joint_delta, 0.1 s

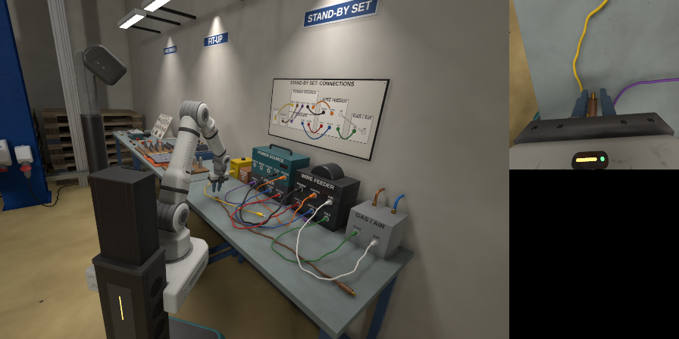R joints 4 21 116 23 34 -71, 559 14 58, 19 21 -96, 75 -67 1, 22. Torso joints 439. Base. Camera -637 -457 616, 93 19 -31, 23 -97 7

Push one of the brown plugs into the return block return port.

R462529456355543691500 B500500500
